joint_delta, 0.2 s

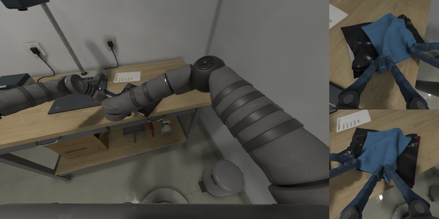R joints 98 -15 -115 85 -153 94 87, 564 175 40, 72 -4 -69, -5 -100 0, 3. L joints 86 64 -100 93 -74 47 -57, 618 274 40, 37 -59 -72, -85 -53 0, 4. Camera 99 0 525, 67 0 -74, 0 -100 0

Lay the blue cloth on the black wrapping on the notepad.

R488497493494493496507499 L488496501494504492493502
